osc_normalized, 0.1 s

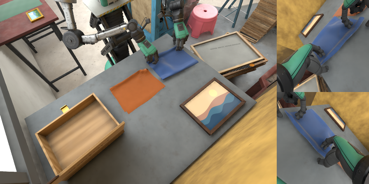R 422 -25 836, 1 -1 -100, 97 22 1, 42, tips 15 19 124, 24 76 126, 6 75 125, -10 41 66, -21 39 60. L 440 166 836, 2 -1 -100, -93 36 -2, 41, tips 15 -19 125, 24 -74 125, 7 -76 125, -10 -41 66, -21 -39 59. Base. Camera 894 -417 1537, -42 25 -87, 60 80 -6

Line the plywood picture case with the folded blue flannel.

[0.000, 0.000, 0.000, 0.000, 0.000, 0.000, 0.16, 0.000, 0.000, 0.000, 0.000, 0.000, 0.000, 0.000, 0.000, 0.000, 0.000, 0.000, 0.000, 0.000, 0.000, 0.000, 0.000, 0.000, 0.000, 0.000, 0.000, 0.000, 0.16, 0.000, 0.000, 0.000, 0.000, 0.000, 0.000, 0.000, 0.000, 0.000, 0.000, 0.000, 0.000, 0.000, 0.000, 0.000, 0.000, 0.000, 0.000]
